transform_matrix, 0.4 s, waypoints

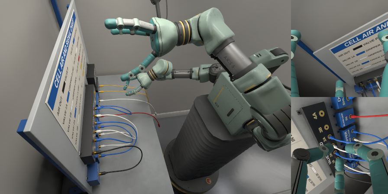R 602 -193 1126, 82 8 -57, -46 69 -57, 26, tips 0 -21 147, 18 10 147, -18 11 147. L 655 41 1535, 98 0 -17, 0 -100 0, 142, tips 0 82 147, 71 -41 147, -71 -41 147. Base. Camera 675 392 1732, -20 -64 -74, -97 21 8
right matrix: -0.347 -0.459 0.818 0.602 -0.724 0.685 0.077 -0.193 -0.596 -0.566 -0.570 1.126; gripper: 0.026; thumb: 0.000 -0.021 0.147; index: 0.018 0.010 0.147; middle: -0.018 0.011 0.147
left matrix: 0.174 0.000 0.985 0.655 -0.004 -1.000 0.001 0.041 0.985 -0.004 -0.174 1.535; gripper: 0.142; thumb: 0.000 0.082 0.147; index: 0.071 -0.041 0.147; middle: -0.071 -0.041 0.147
base: 0.000 0.000 0.000

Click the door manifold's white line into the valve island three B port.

right matrix: -0.681 -0.350 0.643 0.535 -0.393 0.916 0.082 -0.234 -0.618 -0.196 -0.762 1.098
left matrix: 0.173 0.000 0.985 0.655 -0.004 -1.000 0.001 0.040 0.985 -0.004 -0.173 1.535
